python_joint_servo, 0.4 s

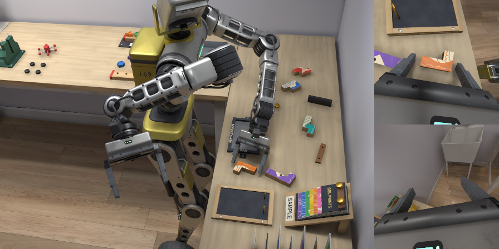R joints 134 19 58 133 112 89 -108, 83 -615 435, 45 -77 -46, -87 -50 -2, 110. L joints 68 6 -108 88 -92 34 -32, 299 -164 28, -20 -62 -76, -95 31 0, 96. Torso joints 473. Base. Camera 380 -1206 1250, -20 69 -69, 98 21 -7
right.servo_j([2.335, 0.335, 1.004, 2.316, 1.948, 1.551, -1.882])
right.gripper.move(0.110)
left.servo_j([1.180, 0.102, -1.878, 1.544, -1.603, 0.589, -0.551])
left.gripper.move(0.096)
torso.move(0.473)
base.move(0.000, 0.000, 0.000)

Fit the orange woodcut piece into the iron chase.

left.servo_j([1.177, 0.101, -1.882, 1.541, -1.609, 0.584, -0.546])
